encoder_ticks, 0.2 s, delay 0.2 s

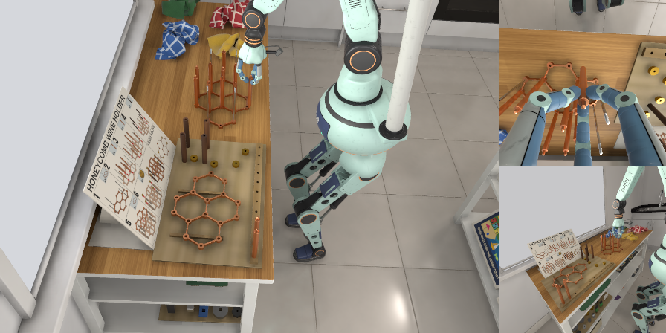R joints 18 9 132 5 32 -76, 312 -104 175, 0 1 -100, 60 80 0, 10, tips 0 -12 146, 12 7 146, -11 7 146. Torso joints 268. Base. Camera 570 1184 1189, -14 -65 -75, -99 15 6
2253,2145,3548,2110,2413,1188,10,0,-12,146,12,7,146,-11,7,146,268,0,0,2048

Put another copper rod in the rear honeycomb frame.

2392,2193,3500,2133,2421,1049,0,0,-3,142,1,2,140,-1,1,140,268,0,0,2048
